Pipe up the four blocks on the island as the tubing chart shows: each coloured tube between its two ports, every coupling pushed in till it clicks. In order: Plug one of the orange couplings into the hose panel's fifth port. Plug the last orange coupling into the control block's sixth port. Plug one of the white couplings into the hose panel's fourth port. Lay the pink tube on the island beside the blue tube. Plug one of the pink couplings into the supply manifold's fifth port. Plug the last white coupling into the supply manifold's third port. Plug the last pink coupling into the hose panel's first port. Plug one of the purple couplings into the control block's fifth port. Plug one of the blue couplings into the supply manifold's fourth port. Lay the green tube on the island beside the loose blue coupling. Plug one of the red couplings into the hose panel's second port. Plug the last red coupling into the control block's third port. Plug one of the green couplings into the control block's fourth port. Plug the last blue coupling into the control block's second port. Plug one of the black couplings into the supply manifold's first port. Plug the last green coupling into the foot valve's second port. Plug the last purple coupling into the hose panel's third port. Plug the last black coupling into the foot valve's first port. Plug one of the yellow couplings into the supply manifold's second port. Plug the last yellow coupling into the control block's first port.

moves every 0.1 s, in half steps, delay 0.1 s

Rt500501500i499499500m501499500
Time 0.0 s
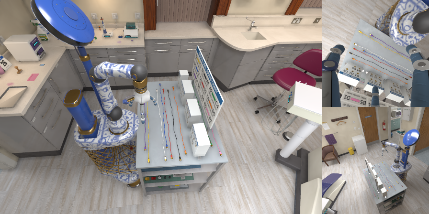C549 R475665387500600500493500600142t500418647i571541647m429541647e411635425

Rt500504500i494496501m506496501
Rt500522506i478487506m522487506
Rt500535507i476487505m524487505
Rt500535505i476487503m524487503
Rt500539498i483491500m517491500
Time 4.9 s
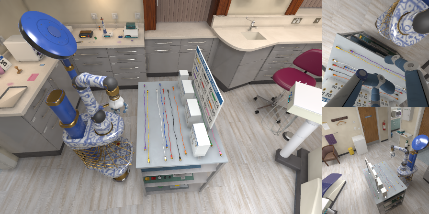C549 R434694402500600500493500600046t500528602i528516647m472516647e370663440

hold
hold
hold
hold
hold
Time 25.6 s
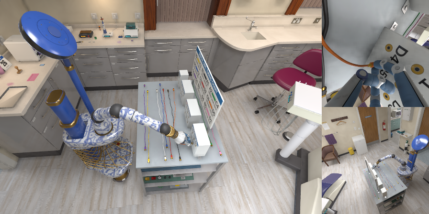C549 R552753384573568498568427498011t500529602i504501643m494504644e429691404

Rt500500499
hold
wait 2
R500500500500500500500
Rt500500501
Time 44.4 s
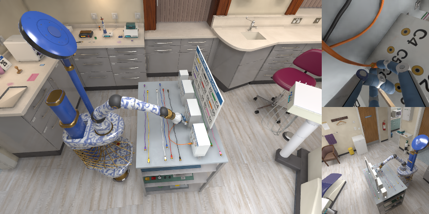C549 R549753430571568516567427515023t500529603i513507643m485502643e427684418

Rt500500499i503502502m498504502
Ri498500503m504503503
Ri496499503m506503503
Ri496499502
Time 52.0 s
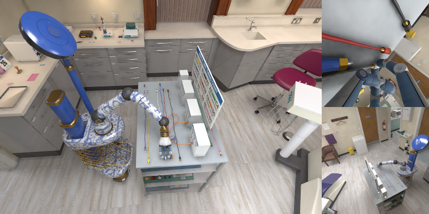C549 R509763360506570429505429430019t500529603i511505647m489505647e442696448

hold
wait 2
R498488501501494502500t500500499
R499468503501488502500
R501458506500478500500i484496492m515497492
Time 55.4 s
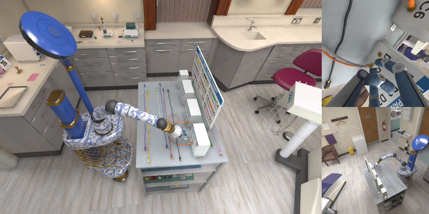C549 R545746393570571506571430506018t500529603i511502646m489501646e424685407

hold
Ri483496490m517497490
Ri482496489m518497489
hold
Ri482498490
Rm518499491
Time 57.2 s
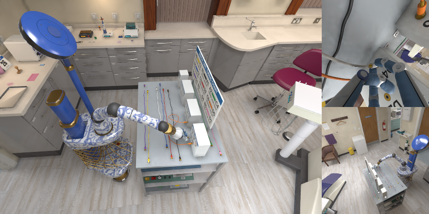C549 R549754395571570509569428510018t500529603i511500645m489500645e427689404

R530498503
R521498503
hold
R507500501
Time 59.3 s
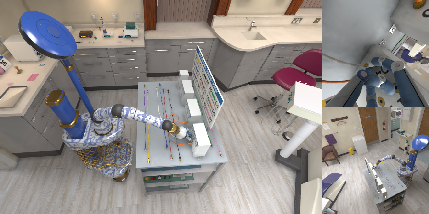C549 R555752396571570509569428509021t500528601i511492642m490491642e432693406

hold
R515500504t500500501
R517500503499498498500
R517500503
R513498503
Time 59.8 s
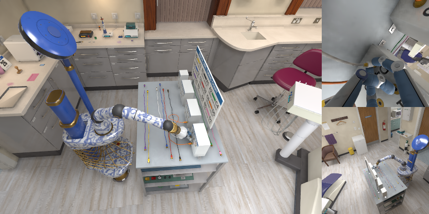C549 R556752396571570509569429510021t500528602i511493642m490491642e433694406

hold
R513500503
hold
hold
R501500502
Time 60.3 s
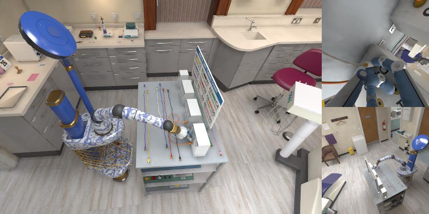C549 R556752396571570509569429510021t500528602i511493642m490491641e434694406

R489502501
R479502499
R475502499
R482498500
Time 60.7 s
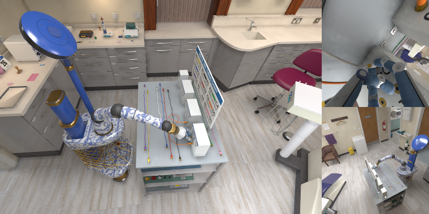C549 R553753396571569509569428510017t500528602i510501645m488499645e431692405

Ri486496492m519499490
Ri488494492m516495490
R500504500501500502500i488496492m513497492
Rt500500499
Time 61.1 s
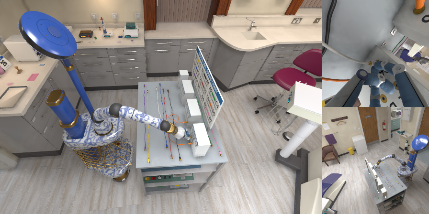C549 R552753396572569509569428509011t500528602i505503643m494502644e429690405

hold
hold
hold
R500500500500500500500t500500501
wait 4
Ri510506503m491506503
Rt500500499
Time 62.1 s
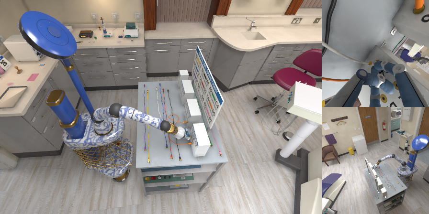C549 R552752396572569509569428509011t500528602i505503643m494502644e429690405

Ri509505504m492506503
hold
Ri502501501
Rt500500501
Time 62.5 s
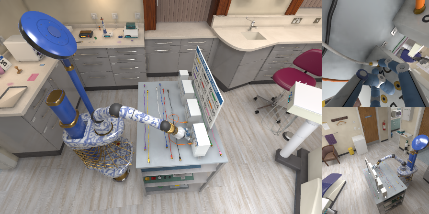C549 R552753396572569509569428509026t500528602i515509647m485508647e429690405

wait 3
R485478501500498500500
R466458503499496503500
R440450518499492507500
R426454536499488512500
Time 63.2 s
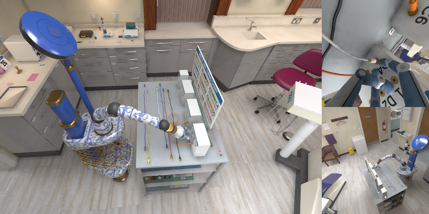C549 R548748396571570510569428510026t500528602i515509647m485508647e426687405

R416456546499484512500
R411460550498482514500
R410460553498482514500
R411460555498482514500
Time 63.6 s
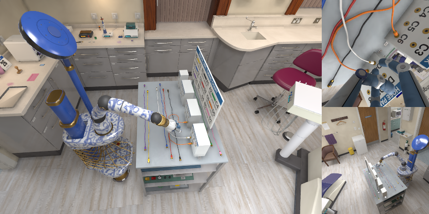C549 R531739405564575516573434519026t500528602i515509647m485509647e412676410

R412460552496482515500
R410460553496482515500
R412462552496482515500
R410460553496482515500
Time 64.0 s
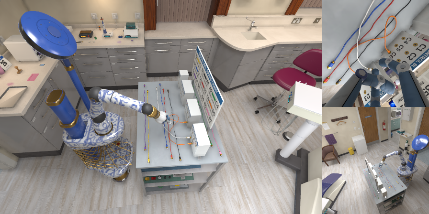C549 R512731416555581520575441530026t500528602i515509647m485509647e399668420

R410460553495482513500
R411460555495482513500
R411460555495482513500
R412460552495482513500
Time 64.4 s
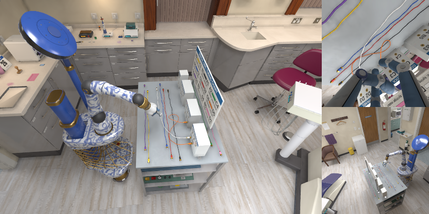C549 R492723427545586523576449541026t500528602i515509647m485509647e386664433

R414462551495482513500
R417464550496486511500
R429470542497492508500
R447478533
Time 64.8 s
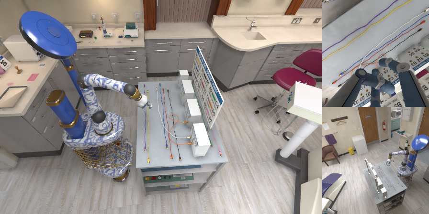C549 R472714439536590524574457552026t500528602i515509647m485509647e371664449

R473488518
hold
hold
hold
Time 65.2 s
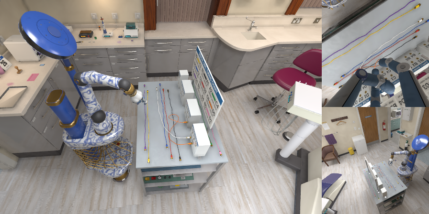C549 R466712442535591524574458553026t500528602i515509647m485509647e368665452

B500499501
B498496503
R499500498 B496491505
B495487508
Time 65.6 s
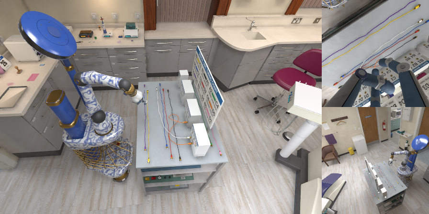C549 R466712442534591524574458553026t500528602i515509647m485509647e368665451

B493483510
B491478513
B490473516
B489470518
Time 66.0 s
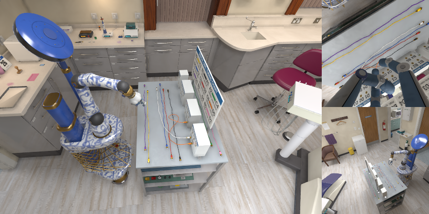C549 R463712438533591525572458555026t500528602i515509647m485509647e365665443

B487466521
B485462523
B484459524
B484456526
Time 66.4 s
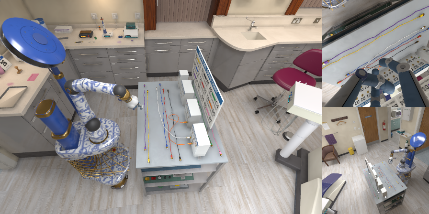C549 R459712429532591527569458559026t500528602i515509647m485509647e361665429

B483454528
B482452529
B481450530
B481450530
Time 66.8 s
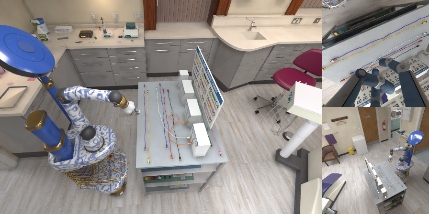C549 R453712415529591530563458565026t500528602i515509647m485509647e354665403

B481448531
B480447531
B481448531
B481448531
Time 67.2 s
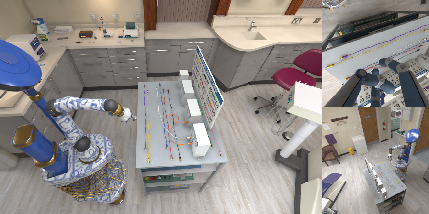C549 R449712402527591532558458570026t500528602i515509647m485509647e352665386

B481449530
B481451530
B482453529
B483454528
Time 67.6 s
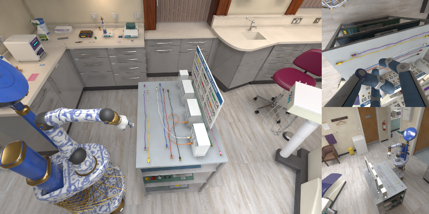C549 R445712388524591535551458575026t500528602i515509647m485509647e350665363

B484457525
B485460523
B486464522
B487467521
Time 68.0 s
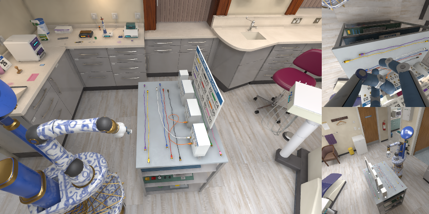C549 R443712376521591536545458579026t500528602i515509647m485509647e351665343

B489471518
B490475515
B492479512
B493483510
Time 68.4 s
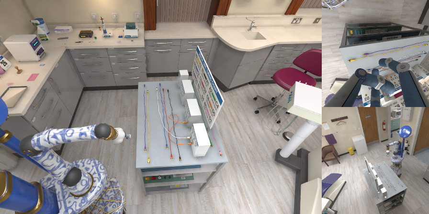C549 R443712367519591537540458581026t500528602i515509647m485509647e352665328

B495488507
B497493504
B499496502
B500495502
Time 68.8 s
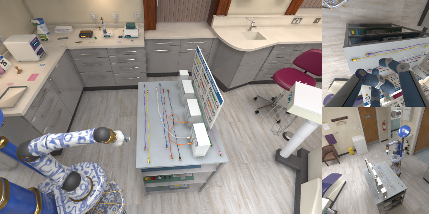C549 R442712364518591538539458582026t500528602i515509647m485509647e352665324

B501489505
B502481508
B503473512
B504467515
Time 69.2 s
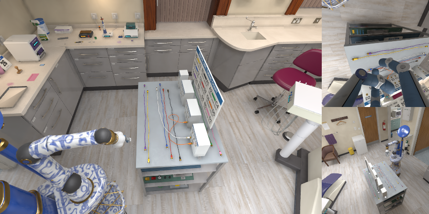C549 R444712361517591538538458583026t500528602i515509647m485509647e355665320

B505461518
B506454520
B506448522
B506444524
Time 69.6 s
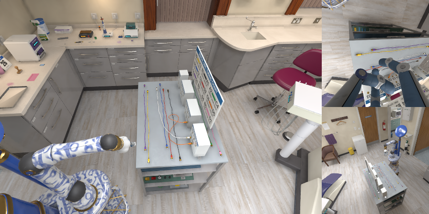C549 R452712353515591539533458585026t500528602i515509647m485509647e365665308

B507440527
B508437528
B508435529
B508434529
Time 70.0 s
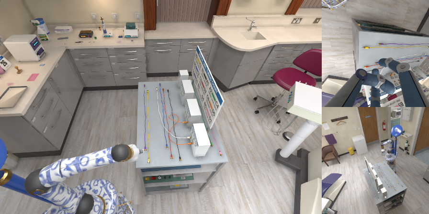C549 R465712342512591540527458587026t500528602i515509647m485509647e382665289

B508434529
B508436528
B507438527
B507441526
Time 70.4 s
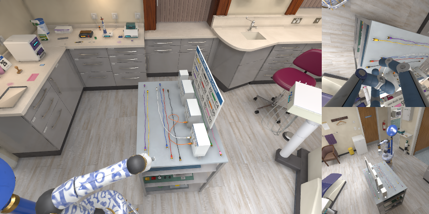C549 R480712330509591541519458589026t500528602i515509647m485509647e402665271

B507445524
B506449522
B505455520
B504461517
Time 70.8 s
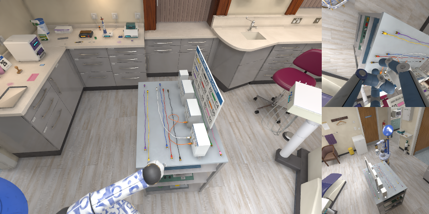C549 R494712321506591541513458590026t500528602i515509647m485509647e420665257

B503469514
B503476511
B502483507
B501490504
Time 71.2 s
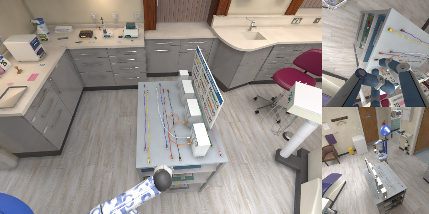C549 R502712316504591542509458590026t500528602i515509647m485509647e431665249

B502495501
B507494501
B515487502
B523479503
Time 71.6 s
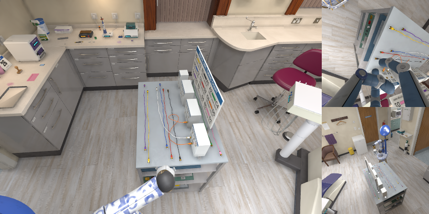C549 R506712316504591542508458590026t500528602i515509647m485509647e437665248

B531472503
B537467504
B542462505
B545458505
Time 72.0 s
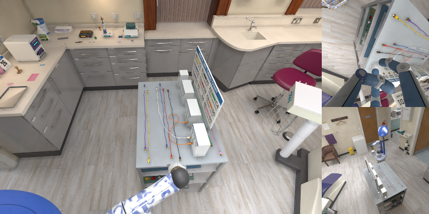C549 R521712320503591542507458591026t500528602i515509647m485509647e451665251

B547457506
B548457506
B548457506
B546458505
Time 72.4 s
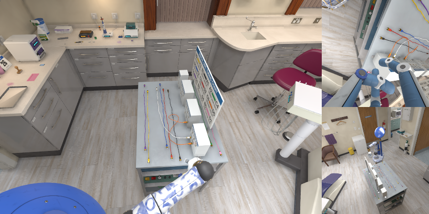C549 R546712327503591542505458591026t500528602i515509647m485509647e477665256

B541462505
B536467504
B529473503
B523479503
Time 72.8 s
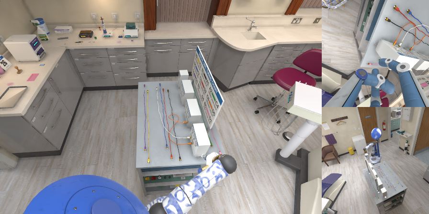C549 R568712333502591542504458591026t500528602i515509647m485509647e500665262

B514487502
hold
hold
hold
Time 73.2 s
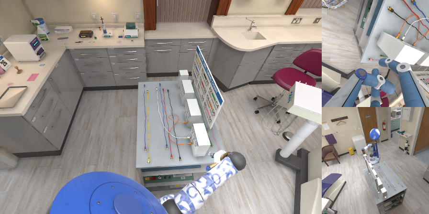C549 R576712335502591542504458591026t500528602i515509647m485509647e509665264

hold
hold
hold
R519520511504498500500
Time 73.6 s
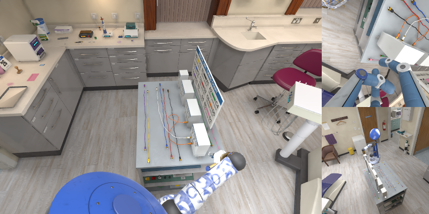C549 R576712335502591542504458591026t500528602i515509647m485509647e509665264

R538542523511496499500
R556562533516494501500
R566572539520492499500
R572578542521492498500
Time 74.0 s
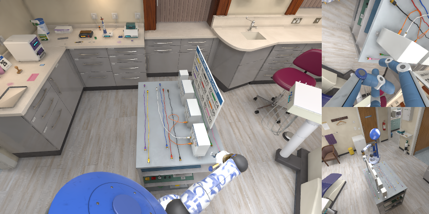C549 R583720340500588548501452588026t500528602i515509647m485509647e516664264

R572580542521492498500
R571580541522494500500
R570580542522494500500
R564582544522494500500
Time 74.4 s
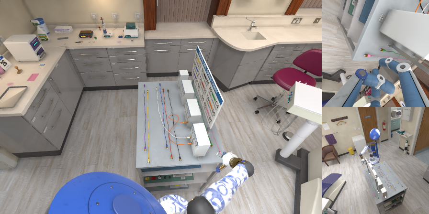C549 R598736349496580560496440580026t500528602i515509647m485509647e537664266

R551580544520494499500
R527568540513496498500
R503554534
R496530520
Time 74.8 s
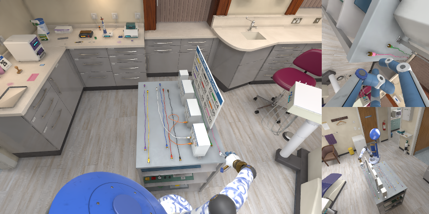C549 R608752359492572569493430571026t500528602i515509647m485509647e557670269

R498510505502502499500
hold
hold
R496518506
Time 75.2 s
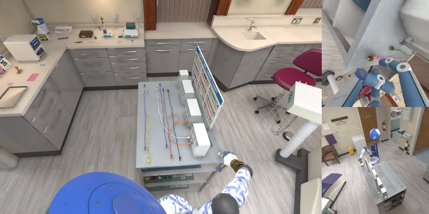C549 R607756361493571570493429570026t500528602i515509647m485509647e560671270

R495534512
R496540511
R497532504
R499518498
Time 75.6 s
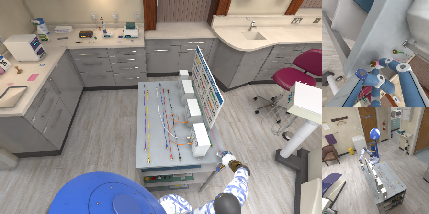C549 R607762363493571570493429570026t500528602i515509647m485509647e563673271

hold
Ri500498500
Ri500496500m499497500
Ri492491500m507492500
Ri486488494m514489494
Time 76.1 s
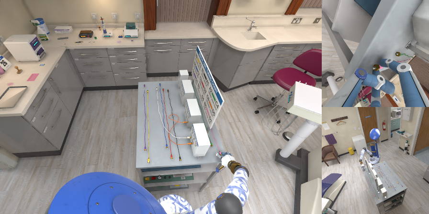C549 R607764363493570571493429570026t500528602i514510647m485510647e564674271

R501504502i487488493
Ri491489493m510491493
Ri492491495m509492495
Ri493491495m508492495
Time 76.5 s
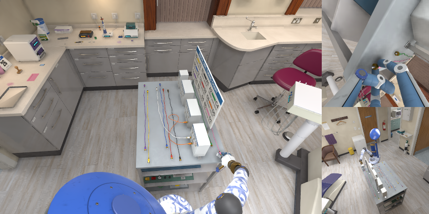C549 R606763363493570571493429570021t500528602i512507647m488507647e564674271

Rm508493496
hold
hold
hold
R501504479
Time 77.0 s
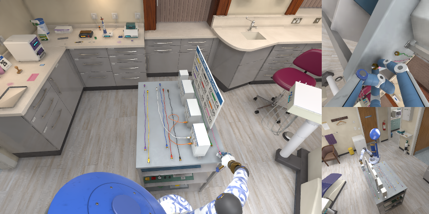C549 R607763363493570571493429570021t500528602i512507647m488507647e564674271

R501502462
R501502453
R503502452
R502504450i492494495m508495496
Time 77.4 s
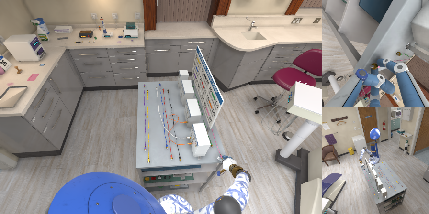C549 R607763356494570571493429570020t500528602i512505647m489505647e562672268

R501504448m508496496
R502504459t500500499i492495496
R501504479
Rt500500501i493500497m508498497
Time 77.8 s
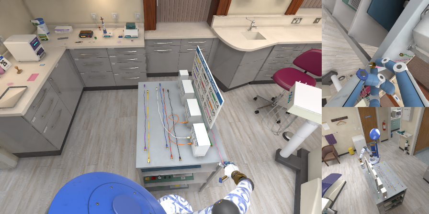C549 R607763347494570571493429570017t500528602i511501645m490502646e559671265

Ri494501498m505500498
R500500496
R502500481
R503500465i495500498m506499497
